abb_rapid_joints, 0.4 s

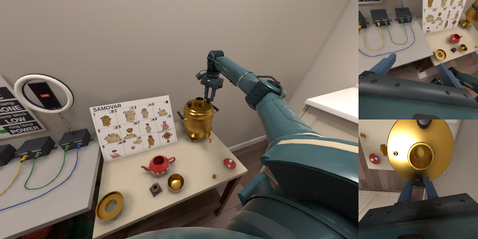R joints 90 53 -70 45 -104 104 -105, 536 -533 268, 0 0 -100, 99 10 0, 31. L joints -6 63 39 123 -83 86 -17, 389 353 316, 53 -48 -70, -67 -74 0, 110. Torso joints 326. Base. Camera 103 -48 570, 68 -44 -58, -55 -84 0
T_ROB_R: MoveAbsJ [90.0,53.2,-69.9,45.5,-104.1,104.0,-105.2], vmax, fine, tool0;
T_ROB_R: g_MoveTo 31.1;
T_ROB_L: MoveAbsJ [-5.9,63.1,38.5,123.4,-82.7,86.4,-17.2], vmax, fine, tool0;
T_ROB_L: g_MoveTo 110.0;
Set_torso [325.8];
Set_base [0.0,0.0,0.0];

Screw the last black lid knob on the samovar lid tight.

T_ROB_R: MoveAbsJ [89.7,53.4,-70.3,45.6,-103.6,103.6,-116.9], vmax, fine, tool0;
T_ROB_R: g_MoveTo 20.1;
